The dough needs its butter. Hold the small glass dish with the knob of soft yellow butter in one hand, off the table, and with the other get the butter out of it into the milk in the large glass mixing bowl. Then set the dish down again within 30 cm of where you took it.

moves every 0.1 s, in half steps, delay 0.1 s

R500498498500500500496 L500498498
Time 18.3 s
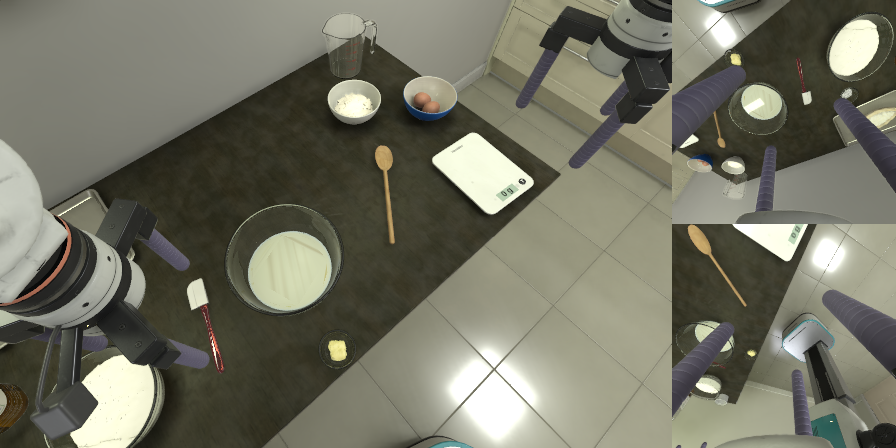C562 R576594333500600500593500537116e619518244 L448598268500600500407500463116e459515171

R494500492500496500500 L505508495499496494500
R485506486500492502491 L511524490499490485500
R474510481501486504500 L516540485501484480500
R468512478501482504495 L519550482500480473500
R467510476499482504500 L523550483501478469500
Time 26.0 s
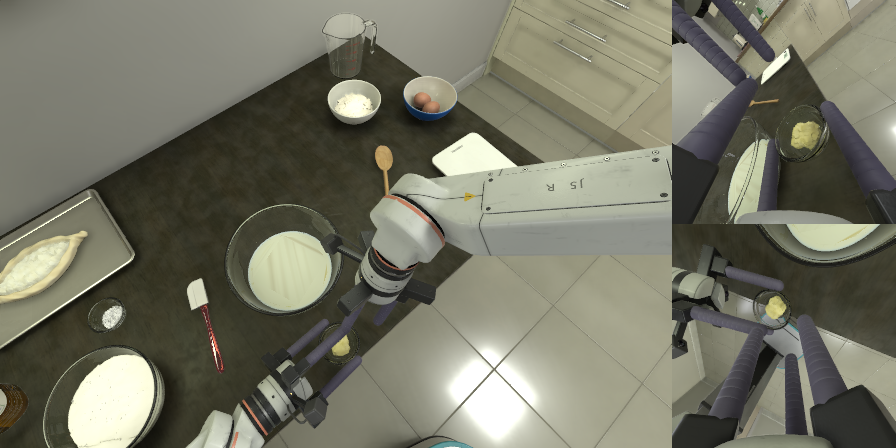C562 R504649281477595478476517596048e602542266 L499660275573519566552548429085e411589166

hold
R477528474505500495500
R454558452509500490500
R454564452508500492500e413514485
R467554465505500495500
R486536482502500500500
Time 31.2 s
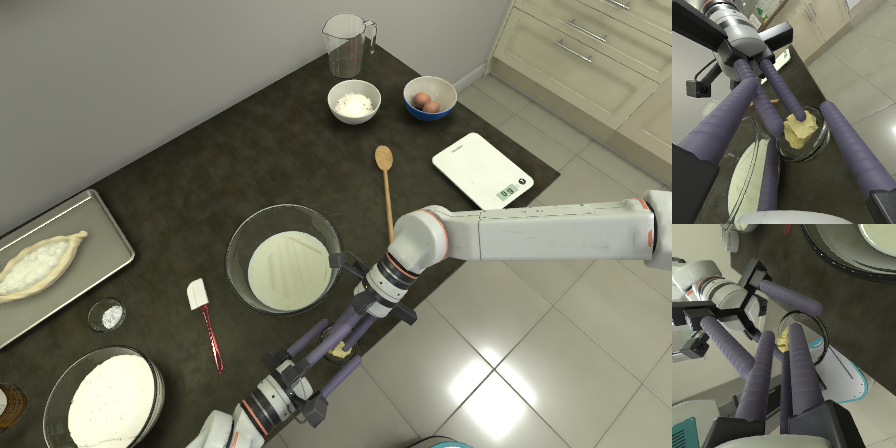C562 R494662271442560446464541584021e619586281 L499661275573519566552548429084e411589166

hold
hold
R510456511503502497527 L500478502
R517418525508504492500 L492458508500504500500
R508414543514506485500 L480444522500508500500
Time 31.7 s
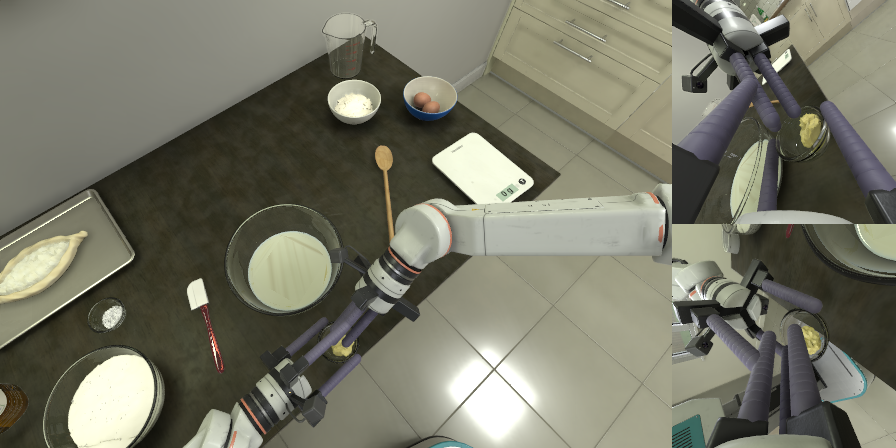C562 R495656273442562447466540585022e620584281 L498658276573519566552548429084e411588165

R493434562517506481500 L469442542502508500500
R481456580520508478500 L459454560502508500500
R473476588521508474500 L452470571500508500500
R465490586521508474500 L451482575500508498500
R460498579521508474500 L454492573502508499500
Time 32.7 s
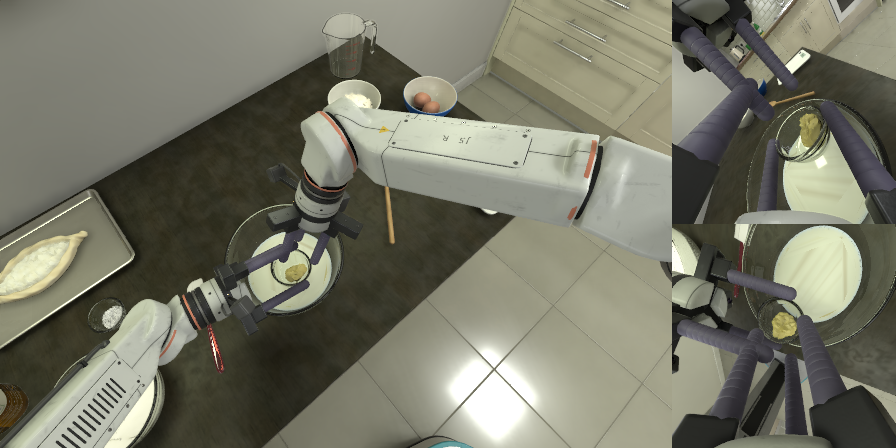C562 R476645307470593479490519598047e581564271 L477647308582517554541549423084e422579190

R493500496504502499500
R504498499
hold
R501502496
R495514486498500501500
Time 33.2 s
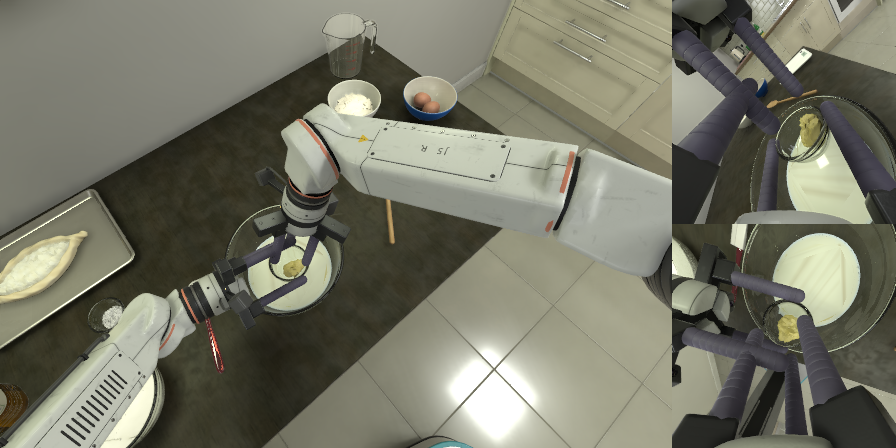C562 R474645307472594482491516598047e575564268 L476647309582517554540549423084e423580192

R491526477494500507497
R494528482493500513500
R499520496490500516495
R502512500489500518500
R500506498490500516500
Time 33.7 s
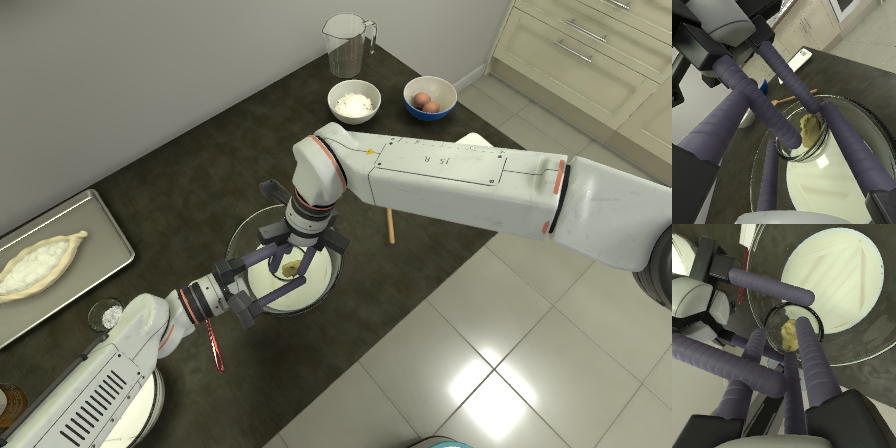C562 R472652304464590476490522597042e578569271 L476647309582517554541549423084e423580192

R499502496490500514500
R499502496490500514500
R499502498491500512500 L502496499
R499502498493500513500
R499502496493500513500
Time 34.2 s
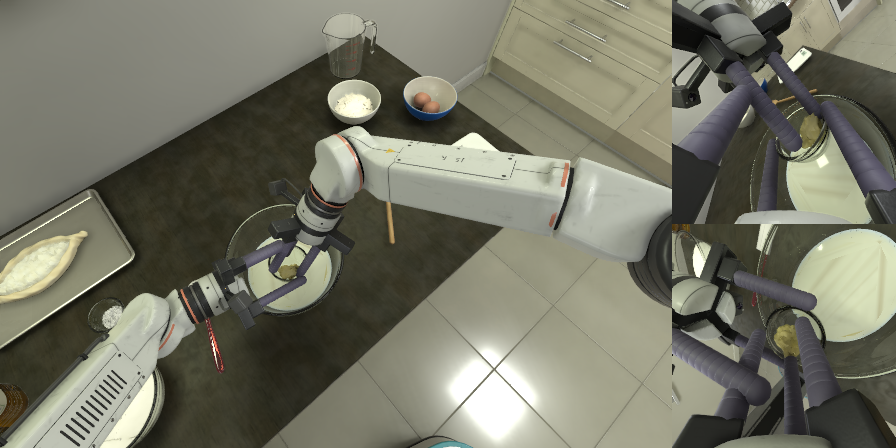C562 R471653304453582468486529595042e583576275 L476647309582518554540549423084e423580192

R499500496491500512500
R497500495490500514500
R497500495492500515500
R497500495493500513500
R496500493491500512497
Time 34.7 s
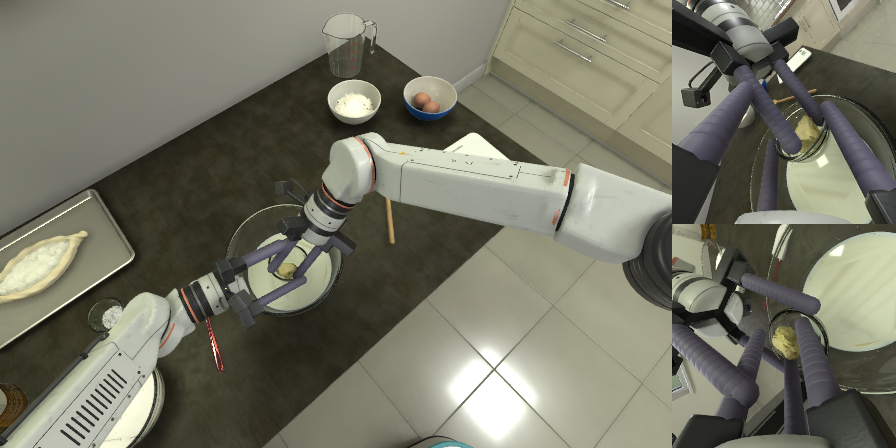C562 R469653304443573462482534592042e588582277 L476647309582518554540549423084e423580193

R496500493490500514500
R494498492490500514496
R494498492490500514500
R496498491490500514500
R500496492494500509500
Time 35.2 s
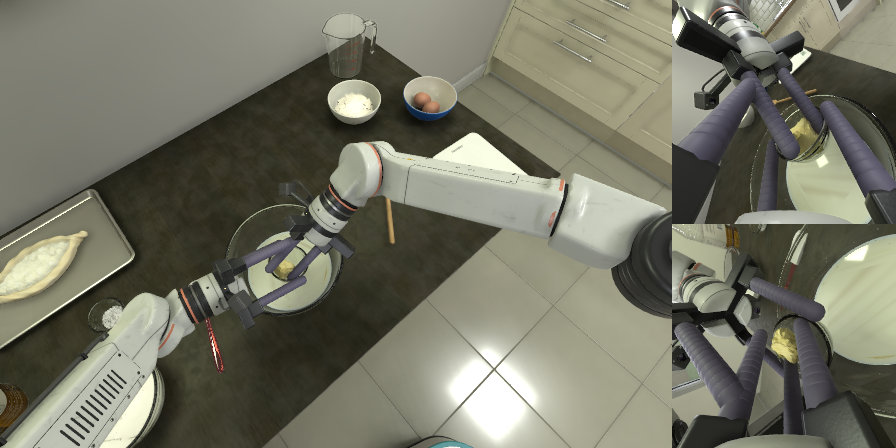C562 R467653303434562457478539589039e590589279 L476647309582518554540549423084e423580192

hold
hold
R501498496
hold
hold
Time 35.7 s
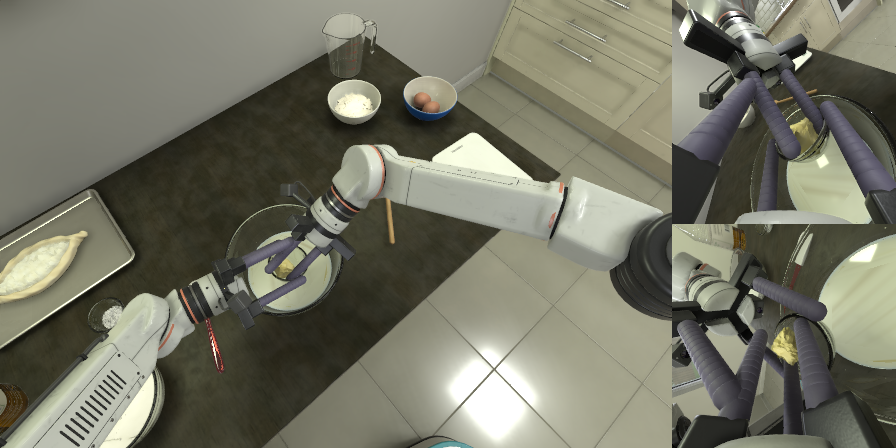C562 R467653302433560456477540589038e591591279 L476647309582517554540549423084e423580192

R499498496502500499497
R498498493503500497500
R496498493503500497500
R496500493503500497494
R499498494
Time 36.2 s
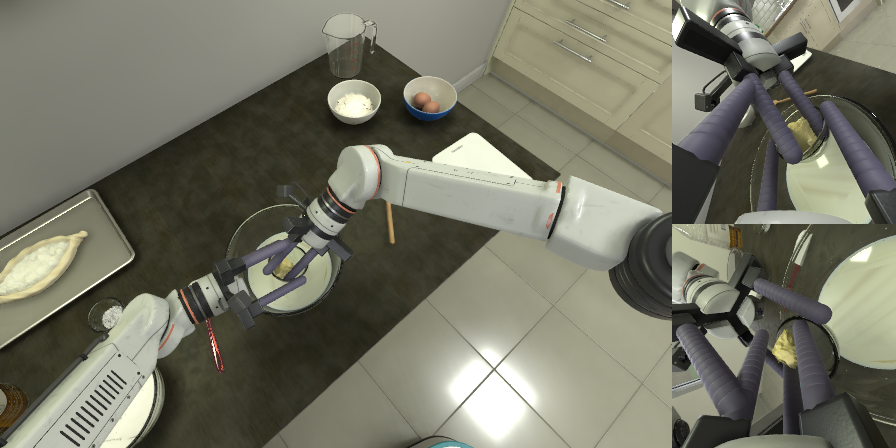C562 R466653302434562457478539589031e590590279 L476647309582517554540549423084e423580192

R501498494500500500495
R503498497498500501497
R503498497497500503493
R505494497497500505500
R506490499497500505494
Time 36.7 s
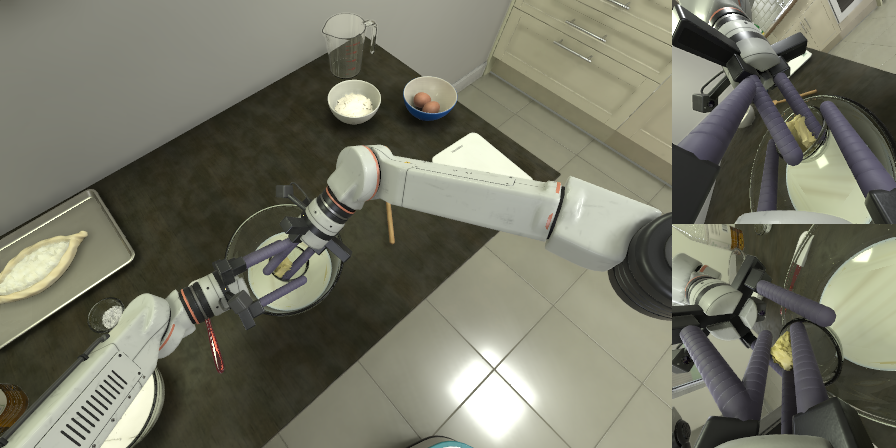C562 R465653301434561456478539589026e590590279 L476647309582517554541549423084e423580192

R510488502497500505500
R515484506497500503500
R525478514
R531474518500500498500
R521482513
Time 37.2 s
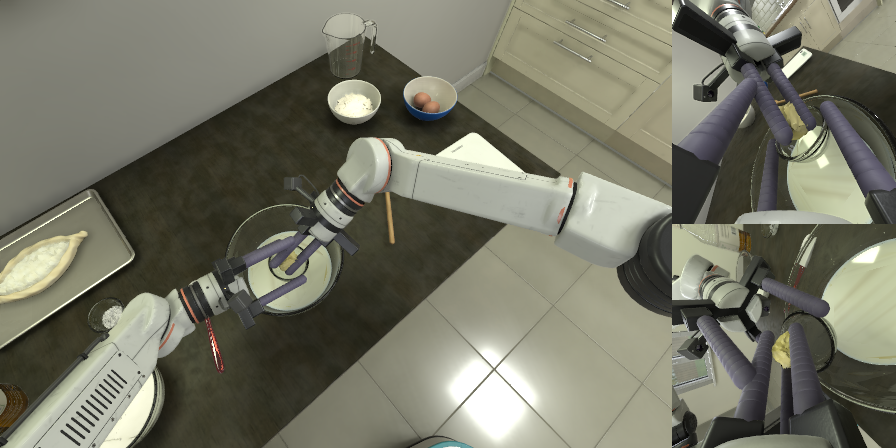C562 R469649304432558455477541588022e593590279 L476647309582517554540549423084e423580192

hold
R503498497500498500500
R503498497
hold
R506496499 L501496494
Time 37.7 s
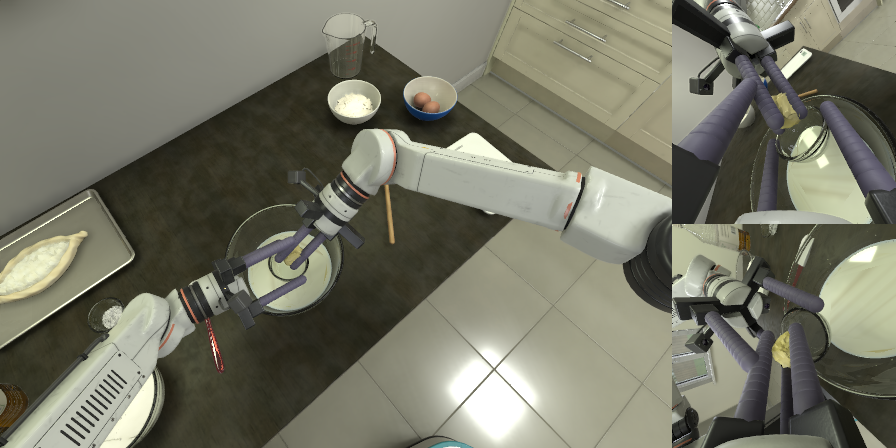C562 R471647305433559455476541588022e594589280 L476647309582517554541549423084e423580192

R518490511505502495500 L497496479500498500500
R529484524511502490500e500468498 L493494459e488488474
R528494538518502484500 L504490439500498500500
R520514546524504479500 L520490427500498500500
R500542533524504477500 L532494426500498500500
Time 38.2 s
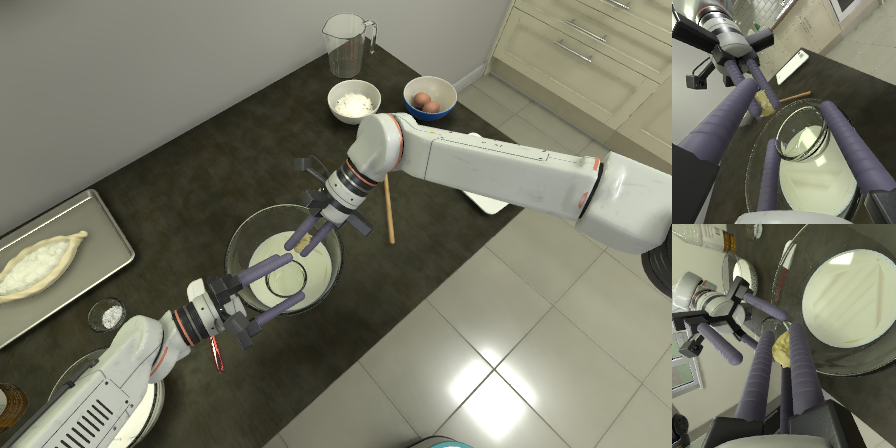C562 R476647312438569462481534592022e595583279 L476646299581517556542549424084e420577185

R485562519524504477500 L541496432500498500500
R480570507524504477500 L550504438500498500500
R481570502526504477500 L556510439
R484570498526504477500 L558518446500498500500
R489568495524504477500 L557528452
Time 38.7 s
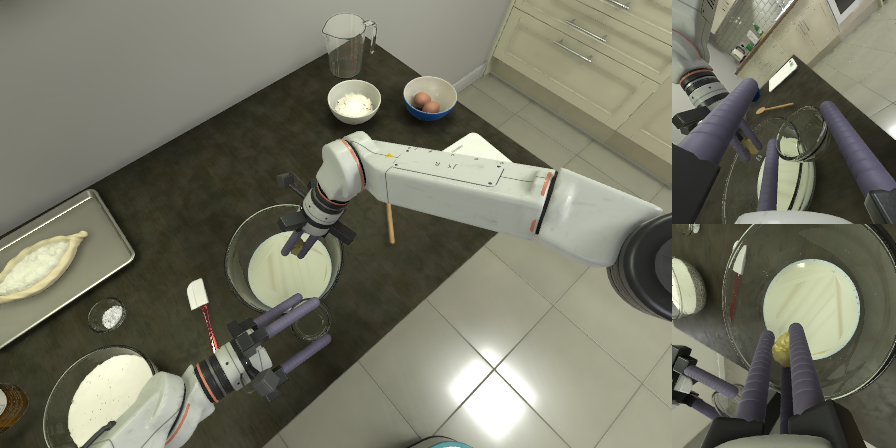C562 R471665316454587482490515598022e581581275 L488647281579517558544549425084e414576170

R493560496522504478500 L545538466500498500500
R496550499519504482500 L534542479500498500500
R500538500513502489500 L521538489500498500500
R502526499508502494536 L510528494
L505514497
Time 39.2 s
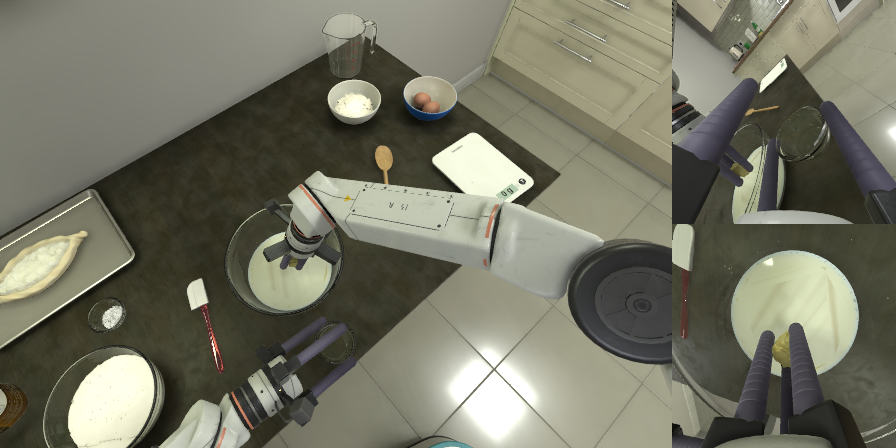C562 R469679316469595498494500600022e569583270 L497658274578517560546549426084e412584168

R505498497502500500500
R505494497
hold
hold
hold
hold
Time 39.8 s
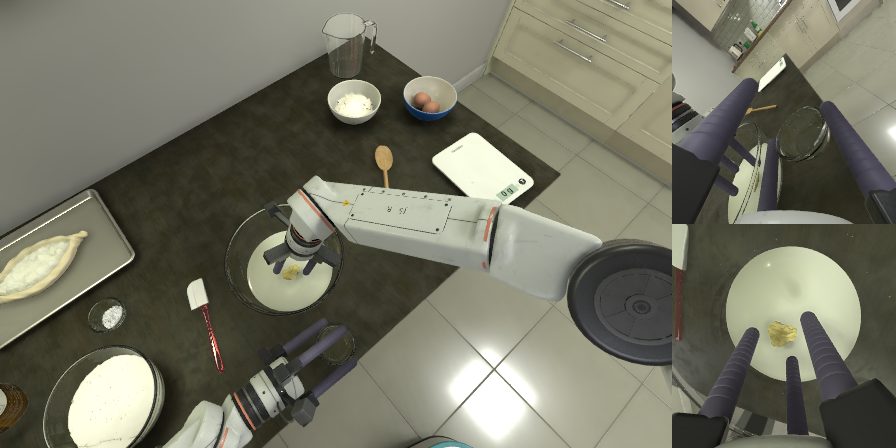C562 R469680316469595499494499600058e569583269 L497659274578517560546549426084e412585169

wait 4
R502496499
hold
hold
hold
R505470497 L500516498502500499500
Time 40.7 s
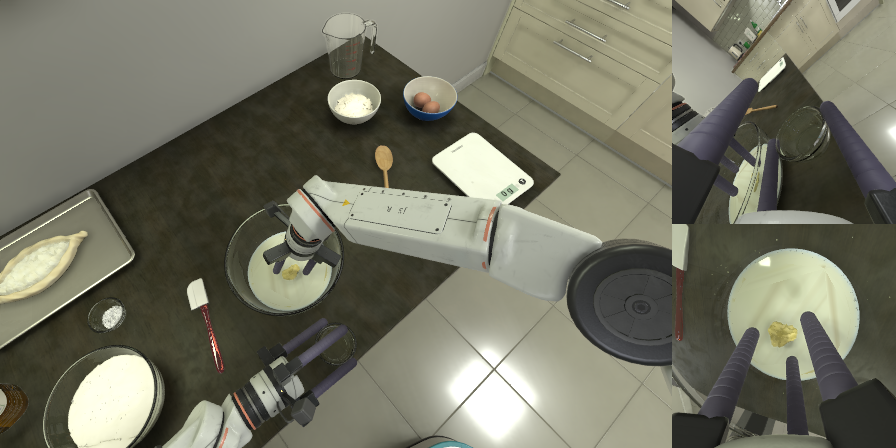C562 R469680316469595499494499600058e568583269 L498659274578517560546549426084e412585169

R505440495 L499538498505500495500
R508414494 L501554496506500491500
R513404489e512438493 L502560499506498491500
R518402486e518436492 L502554499505498495500
R521412480 L501540496502500499500
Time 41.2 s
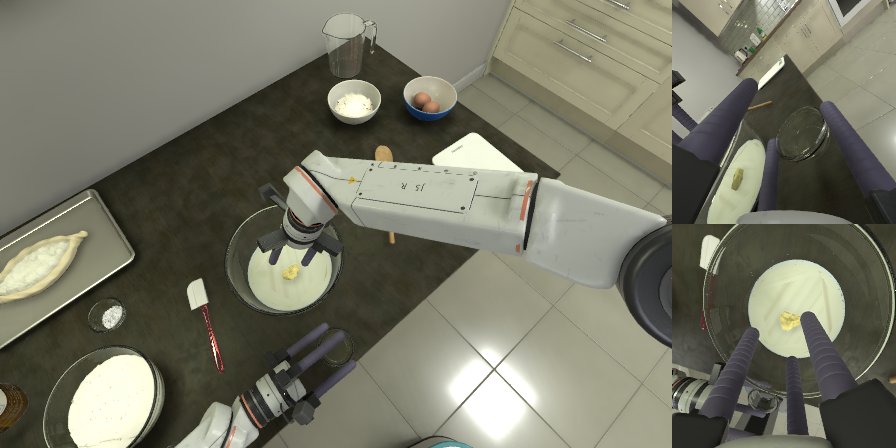C562 R471660315469595500494498600058e572570269 L497672274579510561549550428084e413596173

R523432481 L502524499
R521452482 L502512500500500500523
R513476489 L502504499
R505492495
hold
